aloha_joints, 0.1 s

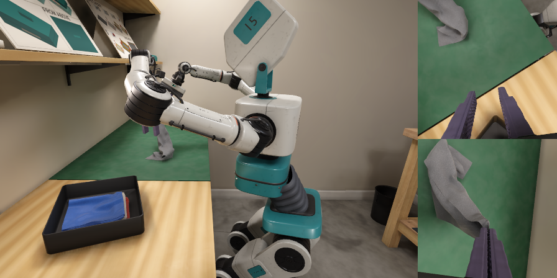R joints 117 35 -101 74 -70 69 -75, 633 -150 206, 41 33 -85, 81 31 50, 2. L joints 121 48 -92 98 -62 96 -36, 441 190 202, 5 -19 -98, -100 0 -5, 38. Torso joints 223. Base. Camera -77 876 443, 36 -88 -31, -92 -39 2
[2.105, 0.834, -1.610, 1.707, -1.081, 1.680, -0.635, 0.30, 2.040, 0.614, -1.756, 1.294, -1.226, 1.212, -1.306, 0.02, 0.223, 0.000, 0.000, 0.000]

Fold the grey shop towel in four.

[2.105, 0.834, -1.610, 1.707, -1.081, 1.680, -0.635, 0.30, 2.007, 0.621, -1.756, 1.264, -1.221, 1.210, -1.348, 0.00, 0.223, 0.000, 0.000, 0.000]
